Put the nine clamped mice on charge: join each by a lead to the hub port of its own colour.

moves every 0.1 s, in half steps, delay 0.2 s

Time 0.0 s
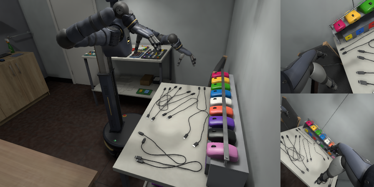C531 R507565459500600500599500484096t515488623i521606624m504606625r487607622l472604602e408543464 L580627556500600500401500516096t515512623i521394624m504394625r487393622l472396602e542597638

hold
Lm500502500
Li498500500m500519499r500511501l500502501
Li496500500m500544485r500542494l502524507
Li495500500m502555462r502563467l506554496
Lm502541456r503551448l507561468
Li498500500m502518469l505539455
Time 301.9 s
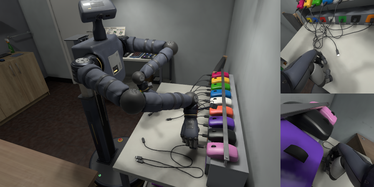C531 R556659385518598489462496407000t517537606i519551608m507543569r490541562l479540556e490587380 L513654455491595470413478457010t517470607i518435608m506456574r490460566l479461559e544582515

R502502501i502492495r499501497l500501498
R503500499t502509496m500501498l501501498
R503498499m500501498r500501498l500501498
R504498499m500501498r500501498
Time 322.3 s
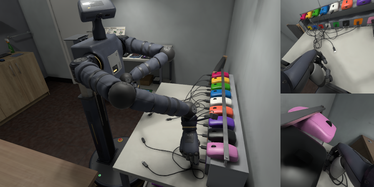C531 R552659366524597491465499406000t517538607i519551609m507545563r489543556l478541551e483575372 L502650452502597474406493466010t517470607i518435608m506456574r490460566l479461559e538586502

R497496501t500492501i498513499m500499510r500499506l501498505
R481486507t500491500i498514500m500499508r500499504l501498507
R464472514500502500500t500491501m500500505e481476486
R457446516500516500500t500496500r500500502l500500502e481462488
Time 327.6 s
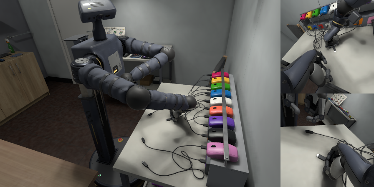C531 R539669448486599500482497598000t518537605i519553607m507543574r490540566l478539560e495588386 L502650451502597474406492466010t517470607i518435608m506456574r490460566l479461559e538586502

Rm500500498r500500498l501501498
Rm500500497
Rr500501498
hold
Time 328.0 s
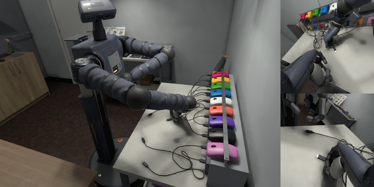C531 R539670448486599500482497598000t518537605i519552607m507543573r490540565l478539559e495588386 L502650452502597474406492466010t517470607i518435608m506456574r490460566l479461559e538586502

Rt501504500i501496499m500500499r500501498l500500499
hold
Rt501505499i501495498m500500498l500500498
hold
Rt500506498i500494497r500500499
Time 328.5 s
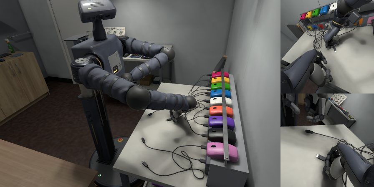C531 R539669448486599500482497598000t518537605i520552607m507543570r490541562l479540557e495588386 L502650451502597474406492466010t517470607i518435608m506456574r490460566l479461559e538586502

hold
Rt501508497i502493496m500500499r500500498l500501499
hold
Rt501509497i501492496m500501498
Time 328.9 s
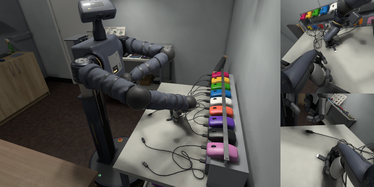C531 R539669448486599500482497598000t518537605i519552607m507543569r490541561l479540555e495588386 L502650451502597474406492466010t517470607i518435608m506456574r490460566l479461559e538586502

Rt501507498i497495498
Rt500504499i496497499
Rt501503500i499497499m500499501r500500501
hold
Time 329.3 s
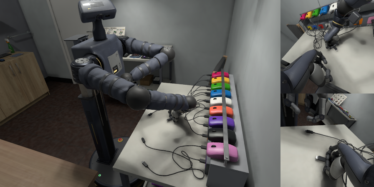C531 R539669447486599500482497598000t517537605i521551607m507544567r490541560l478541555e495588386 L502650451502597474406492466010t517470607i518435608m506456574r490460566l479461559e538586502

R497502495500494500500t502505499i501496498m500500502l501499501
R493492487500488500500
R487476475500480500500t501506498i501494497
R484460464501472498500t501507497m500500499
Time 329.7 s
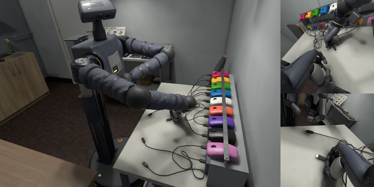C531 R538669447486599500480497598000t517537605i519551607m507543568r490541561l478540555e495588386 L502650452502597474406492466010t517470607i518435608m506456574r490460566l479461559e538586502

R483456453501464498500t501508496i501493496m500500498r500501498l500501498
R486460445502460501500t502509496i502492496m500500497r500500497
R488466439500460500500i502491495m500500497r500501497l500501498
R488470438500460500500t502510495l500501498
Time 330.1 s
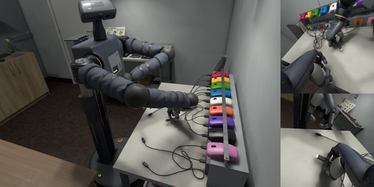C531 R535662440488599498461497592000t517537606i519551607m507544568r490541561l479540555e494583383 L503650451501597474406492466010t517470607i518435608m506456574r490460566l479461559e538586502

R487472435500460500500t502511494i502490493
R487474435500460500500t502512494
R487476435499460502500t502513493i502489492
R488476438499460502500i502488492l501500501
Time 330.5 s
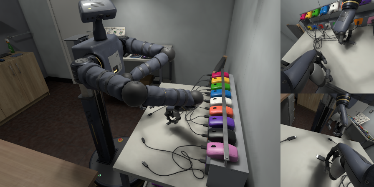C531 R533655426489599495435497576000t517537606i519551608m507544565r490542558l478541552e492579381 L503650451501597474406492466010t517470607i518435608m506456574r490460566l479461559e538586502

R490478445500464500500t502514492
R491482455500470500500i502487491
R496488474500482500500t502513493i502488492m500501499r500501499l500500499
R499496489t502509495i502491494m500501498r500501498
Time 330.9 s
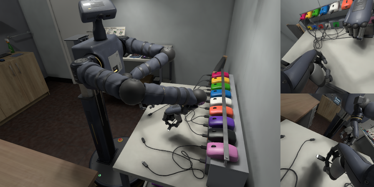C531 R530650412491599493416496554000t517538606i520551608m507544565r490542558l479541553e490576379 L503650451501597474406492466010t517470607i518435608m506456574r490460566l479461559e538586502

hold
Rl500500499
hold
R500494492498494499500
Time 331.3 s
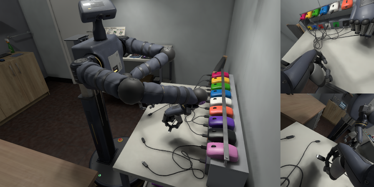C531 R530649408492599492412496547000t517538607i519551608m507545563r490543556l478541552e490575379 L503650451501597474406492466010t517470607i518435608m506456574r490460566l479461559e538586502

R504486480500486500500
R508480473500480500500
R510478469500478500500
R508476467500478500500
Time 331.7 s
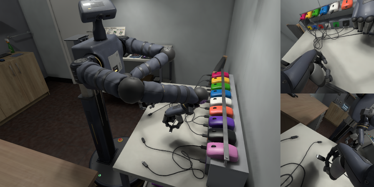C531 R530647406492599491409496541000t517537607i519551608m507545563r490543556l478542551e490574379 L503650451501597474406492466010t517470607i518435608m506456574r490460566l479461559e538586502

R508476469500478500500
R508478469500478500500
R508478469500476500500
R507480471500478500500
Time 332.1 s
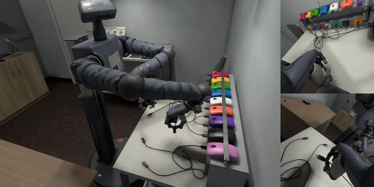C531 R532642399494599491403496525000t517537607i519551608m507545563r490543556l478542551e491572380 L503650451501597474406492466010t517470607i518435608m506456574r490460566l479461559e538586502

R506482475500482500500
R503488482500488500500
R502494492
hold
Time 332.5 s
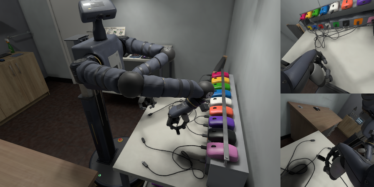C531 R534638393495599490401496510000t517537607i519551608m507545563r490543556l478542551e490569380 L503650451501597474406492466010t517470607i518435608m506456574r490460566l479461559e538586502

hold
hold
hold
R500496487500494500500e499484502
R500490473500486500500e499470504
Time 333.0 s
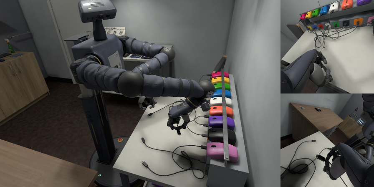C531 R534638392496599490400496509000t517537607i519551608m507545563r490543556l478542551e490569380 L503650451501597474406492466010t517470607i518435608m506456574r490460566l479461559e538586502

R502482454502476501500e492474498
R503478442502466501500e490482493
R509480450502452501500e491480495
R513488471502440501500e494482498 L501498496
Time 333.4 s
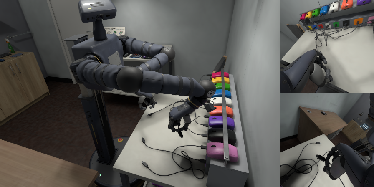C531 R535635385497599491400496495000t517537607i519551608m507545563r490543556l478542551e490565380 L503650452501597474406492466010t517470607i518435608m506456574r490460566l479461559e538586502

R518494491502438501500e497480501 L512492489498498506500e505512512
R518498503502438501500 L522484477497494510500e511528526
R522500511501436503500 L536478465496490513500e510528528
R524502512501436503500 L545474456493488517500e509510524
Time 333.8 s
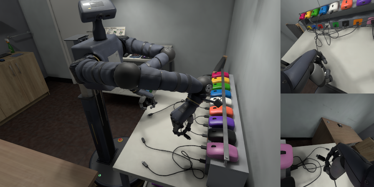C531 R538633380500600492411496454000t517537607i519551608m507545563r490543556l478542551e489561379 L504649450499596474407490465010t517470607i518435608m506456574r490460566l479461559e539587503

R532504512501440503500 L549470452492486518500e511486518
R538506512501446503500 L546470454492486518500e510466509
R542504507501460503500e510508509 L540474460491488514500e506468506
R538502499500478500500 L530480472493492510500
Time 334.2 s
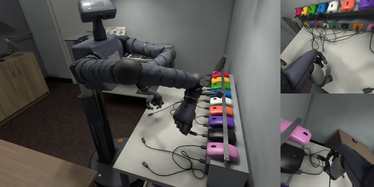C531 R544633382501600494442496419000t517537607i519551608m507545563r490543556l478542551e489557380 L513643440490594469413476457010t517470607i518435608m506456574r490460566l479461559e541589508

R524502497 L516490484
R507500498500498500500
hold
R498498499501500498500
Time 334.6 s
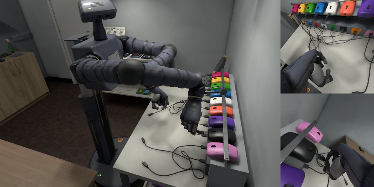C531 R551634382502600494455495411000t517537607i519551608m507545563r490543556l478542551e491559383 L519640434485592465417469454010t517470607i518435608m506456574r490460566l479461559e542585509

hold
hold
R503498499500498500500
R504496495500494500500
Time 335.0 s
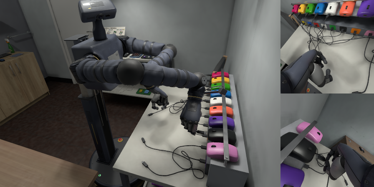C531 R551634382502600494455496411000t517537607i519551608m507545563r490543556l478542551e491559382 L518640434485592464417469454010t517470607i518435608m506456574r490460566l479461559e542585509

R504496495
R503500499
R504502499
hold
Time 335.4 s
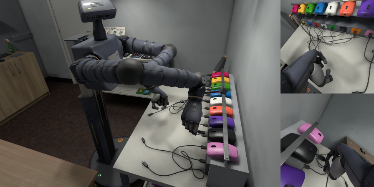C531 R552633381502600494457496410000t517537607i519551608m507545563r490543556l478542551e491559382 L518640434486592465417469454010t517470607i518435608m506456574r490460566l479461559e542585509

R503500499
hold
R503498499
R504498499
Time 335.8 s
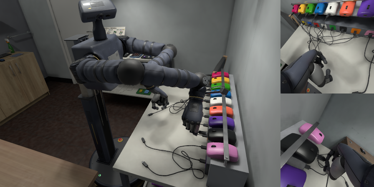C531 R552634381502600494457496410000t517537607i519551608m507545563r490543556l478542551e491559383 L518640434485592465417469454010t517470607i518435608m506456574r490460566l479461559e542585509

R507500498
R507500498t502510495
Rt502512493i502489492
Rt502514492i503487491
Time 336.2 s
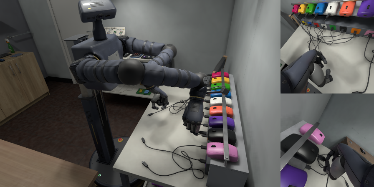C531 R553634381502600494457496410000t517537607i519551608m507545563r490543556l478542551e492559383 L518640434486592464417469454010t517470607i518435608m506456574r490460566l479461559e542585509

R505500497t503516491i503486490
Rt503517489i503485488
Rt503519488i504483487
R505498497
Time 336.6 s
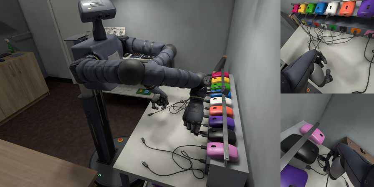C531 R553634381502600494457496410000t517538607i519551608m507545563r490543556l478542551e492559383 L518640434486592464417469454010t517470607i518435608m506456574r490460566l479461559e542585509

R507498498
R509498497
hold
R510500495
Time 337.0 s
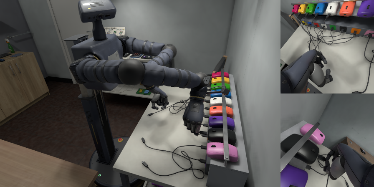C531 R553634381502600494457496410000t517538607i519551608m507545563r490543556l478542551e492559383 L518640434486592464417469454010t517470607i518435608m506456574r490460566l479461559e542585509

R512500495
hold
hold
hold
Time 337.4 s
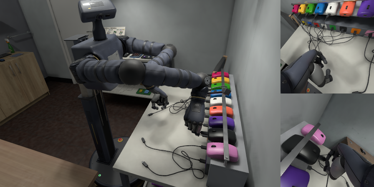C531 R554634381502600494457496410000t517538607i519551609m507545563r490543556l478542551e492560384 L518640434486592464417469454010t517470607i518435608m506456574r490460566l479461559e542585509

hold
R503500499t503517489i503485488r499500500 L499506523495490503500
R500500500t502507496i501496494m499499505r500498503l500499501 L496512547491480503500e514502536
Rt501497500i499508499m499499509r500499505l501498506 L495516557491476503500e517492541
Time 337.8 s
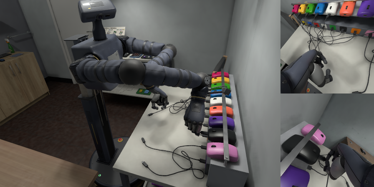C531 R554634381502600494457496410000t517538607i519551609m507545563r490543556l478542551e493560384 L518640435486592464417469453010t517470607i518435608m506456574r490460566l479461559e542585509

R499496502t501492500i499512500m500500507r500498506l501498505 L495514551491478503500e513498538
R488480505t501490501i498513501m500500503 L497508530493486502500e509500526
R472466510501506498500i499507501m500500502r500500502l500500502 Le503500509
R451466516501528498500t500498500m500500502r500500502l500500502
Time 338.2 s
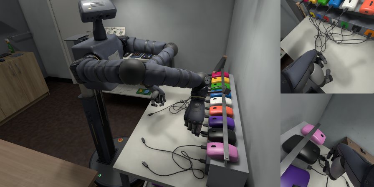C531 R554633381502600494457496410004t518533607i518560608m506544571r490541562l479539556e492559384 L517643446490589455426463443010t517470607i518435608m506456574r490460566l479461559e545585517

R437476520500554500500i500499500m500500502r500500502 L498498499
R439496512500570500500m500500502r500500502l500500502
R450514499498580499500r500500502
R457524489498584499500
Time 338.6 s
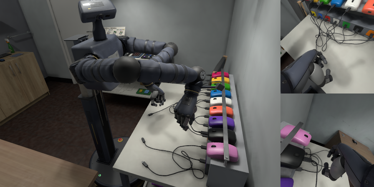C531 R543627385502600494434497425010t518529607i517565608m506544573r490541564l478539558e489556381 L517643446491589455427463443010t517470607i518435608m506456574r490460566l479461559e545585519

R462526482500582500500
R463528478500582500500e485524481
R465528478497582501500
R465528477497582501500
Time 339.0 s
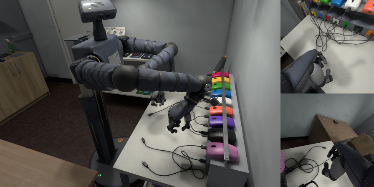C531 R534632382499600492403497477009t518530607i518564608m506544574r490541566l478539559e487562377 L517643446491589455427463443010t517470607i518435608m506456574r490460566l479461559e545585519

R467530477498582499500
R465530477498582499500
R465528477499580502500
R465528477499580502500
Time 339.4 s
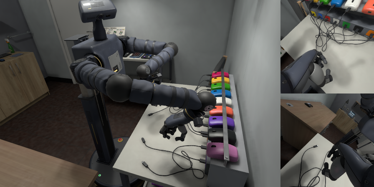C531 R526638377494600493408497538009t518530607i518564608m506544574r490541566l478539559e482567372 L517643446491589455427463443010t517470607i518435608m506456574r490460566l479461559e545585519

R465528477499582502500
R465528477497582501500
R465528477497580501500e421506465
R465528477500580500500e414504467
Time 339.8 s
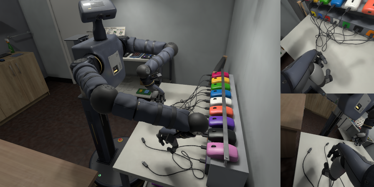C531 R519645372489599498447496585009t518530607i518564608m506544574r490541566l478539559e470572363 L517643446491589455427463443010t517470607i518435608m506456574r490460566l479461559e545585519

R465528477500582500500
R464528476501582503500
R465526477501580503500
R469524478502578501500
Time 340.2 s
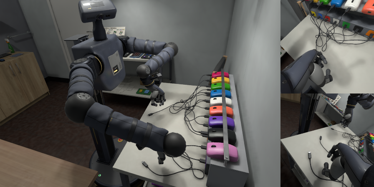C531 R511651367488599504506497600009t518530607i518564608m506544574r490541566l478539559e452574356 L517643446490589455427463443010t517470607i518435608m506456574r490460566l479461559e545585519

R472522481500572500500
R482514490499558502500
R492504498500542500500
R500500500500522500500
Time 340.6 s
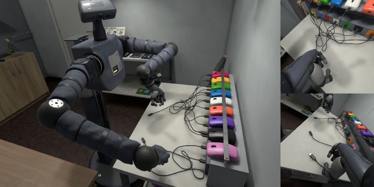C531 R505656362491599511558497581009t518530607i518564608m506544574r490541566l478539559e431576353 L517643446491589455427463443010t517470607i518435608m506456574r490460566l479461559e545585519

R501500498500508500500
hold
hold
R491508510500502500500
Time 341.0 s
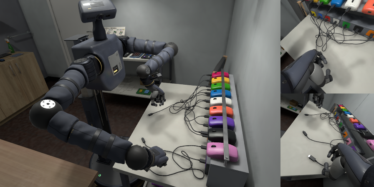C531 R505656362493599512570496571009t518530607i518564608m506544574r490541566l478539559e425577353 L517643446491589455427463443010t517470607i518435608m506456574r490460566l479461559e545585519

R482520517500506500500
R477530520500508500500
R479536521500508500500
R486536512
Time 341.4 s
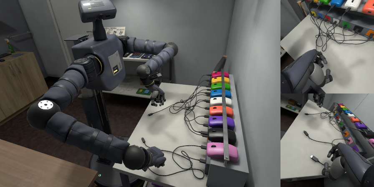C531 R502659365493599512572496569009t518530607i518564608m506544574r490541566l478539559e422577353 L517643446491589455427463443010t517470607i518435608m506456574r490460566l479461559e545585519

R494534505500502500500
R502526501
R500518500
R500516500
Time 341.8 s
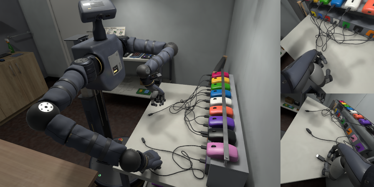C531 R500667367493599513574496567009t518530607i518564608m506544574r490541566l478539559e421578354 L517643446491589455427463443010t517470607i518435608m506456574r490460566l479461559e545585519

R500518500
R500514500
Rt499500501
hold
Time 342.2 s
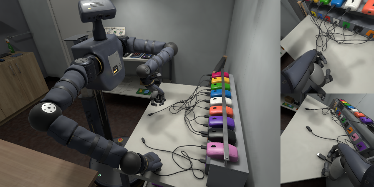C531 R500669367494599512574496567009t518530605i518564608m506544574r490541566l478539559e423579353 L517643446491589455427463443010t517470607i518435608m506456574r490460566l479461559e545585519

Rt499500502
Rt499503502i500496500
Rt499504502
Ri500495500
Ri501495500
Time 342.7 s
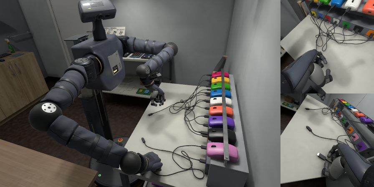C531 R500669367494599512574496567008t518530605i518563608m506544574r490541566l478539559e423579353 L517643446491589455427463443010t517470607i518435608m506456574r490460566l479461559e545585519

hold
Rt500501501i501496500
Rt500502502i500496501
Ri500496501
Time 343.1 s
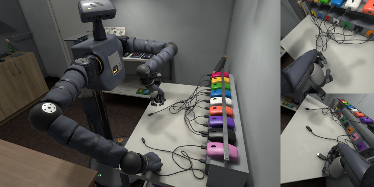C531 R500669367494599512574496567001t518535605i519557607m506544574r490541566l478539559e423579353 L517643446491589455427463443010t517470607i518435608m506456574r490460566l479461559e545585519

Rt499502502i500496501
Rt499503501i500496500
Rt500501500i500498499
Rt500503499i501497498m500500499r500500499l501500499
